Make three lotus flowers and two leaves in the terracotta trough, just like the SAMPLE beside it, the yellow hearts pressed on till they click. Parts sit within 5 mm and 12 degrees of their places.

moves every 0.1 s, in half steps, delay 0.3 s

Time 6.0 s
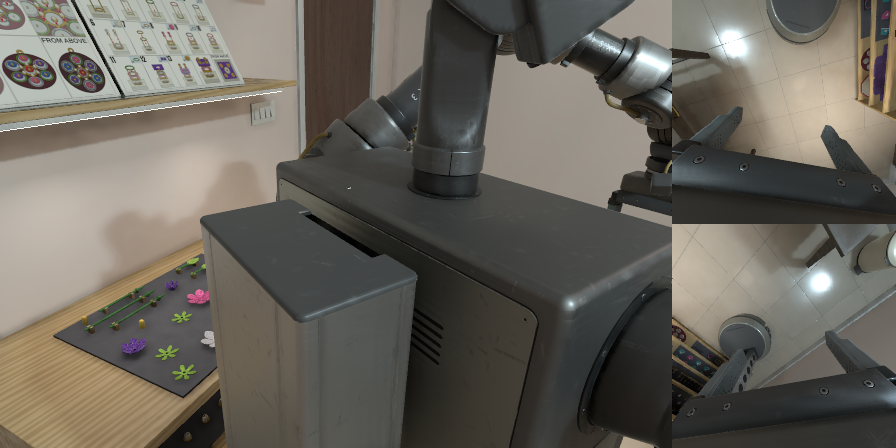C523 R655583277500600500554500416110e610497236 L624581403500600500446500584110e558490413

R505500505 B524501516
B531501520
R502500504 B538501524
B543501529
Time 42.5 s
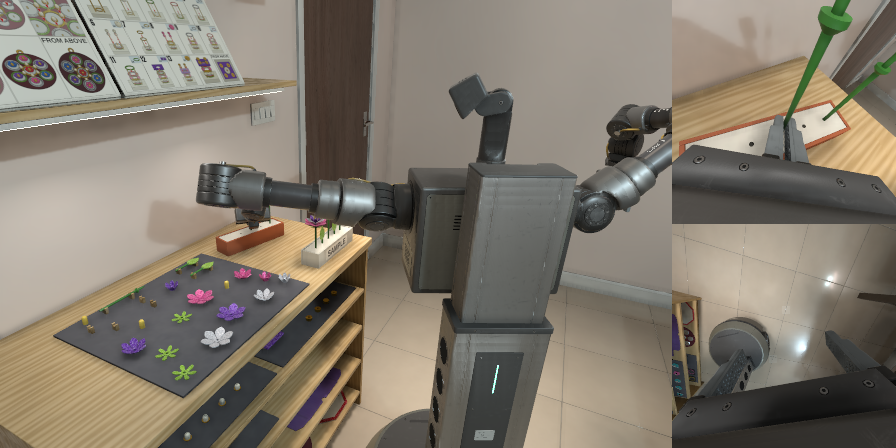C523 R719622567500600500600500499110e728537507 L425646599477558579596500528004e430578488

L500500500500500500517
hold
hold
hold
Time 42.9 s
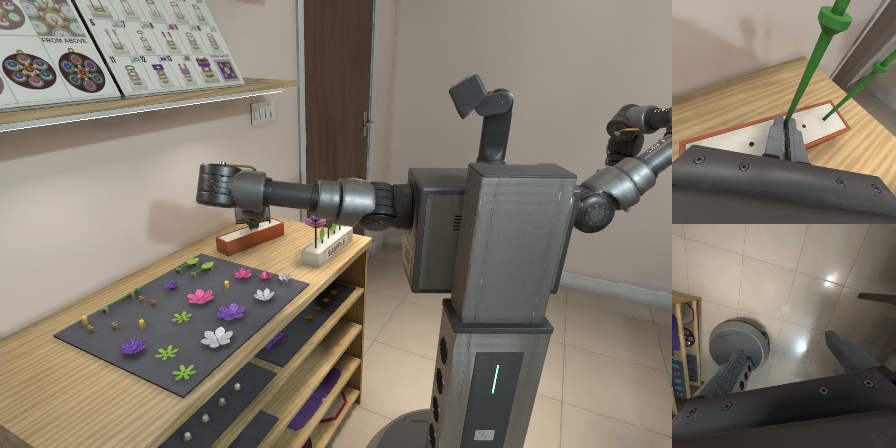C523 R719622567500600500600500499110e728537507 L425646598477558579596500528004e430578488

L501498496
L505486482
L510474464
L510466445492502500500
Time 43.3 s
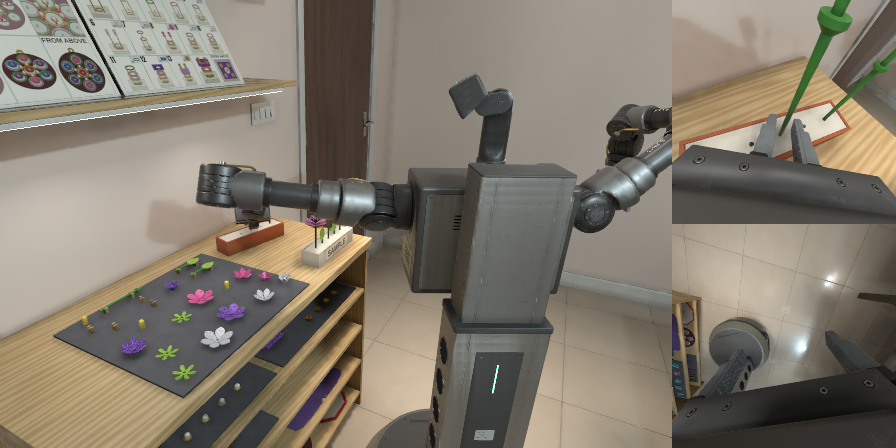C523 R719622567500600500600500499110e728537507 L425646598477558579596500528021e430578488

L507468433482506503500
L496482440472508504500
L484500455466510504503
L476512463462512505500
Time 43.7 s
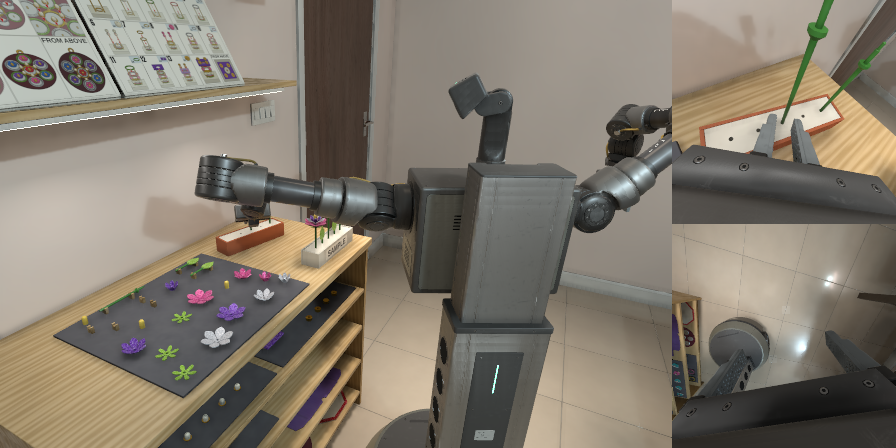C523 R719622567500600500600500499110e728537507 L426641590478560577596502527021e432572482

L477516465460514506506
L476514463459512504500
L478510461459512504503
L475510460460514506500
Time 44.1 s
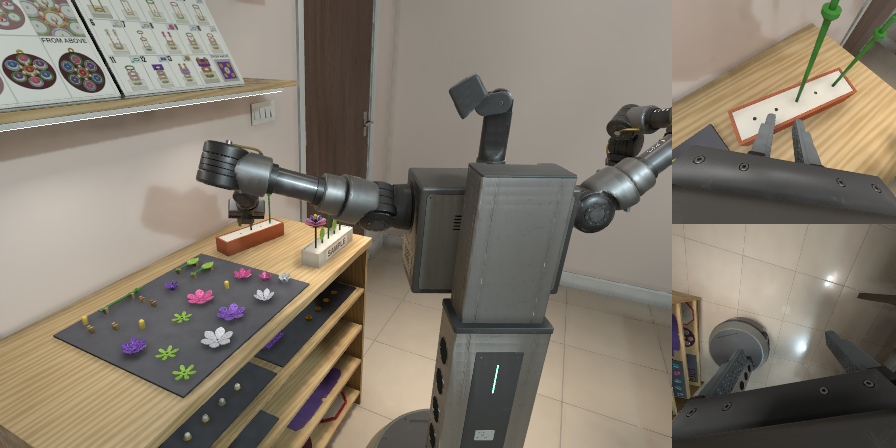C523 R719622567500600500600500499110e728537507 L423641581480576562598511518027e434564480

L475512460462514505503
L475512460461514504500
L475510460461514504503
L475508460461514504500
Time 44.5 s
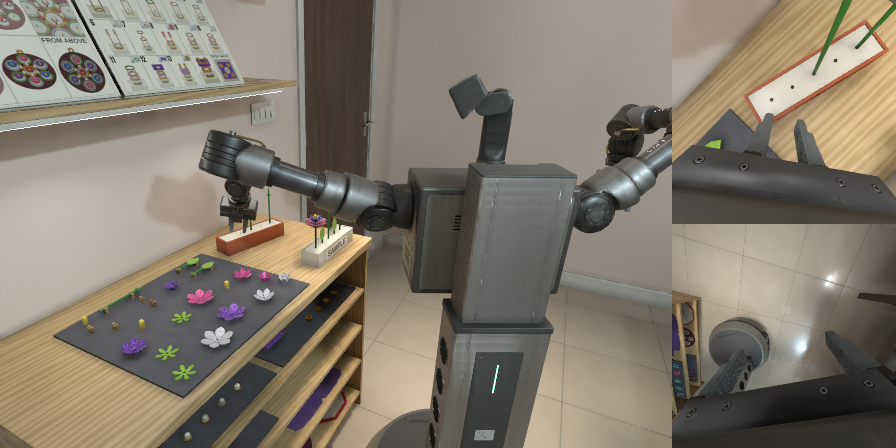C523 R719622567500600500600500499110e728537507 L418644573482590540598518504033e435560486

L475508460461514504503
L475506460461514504500
L474506458461514504503
L474504458461514504500
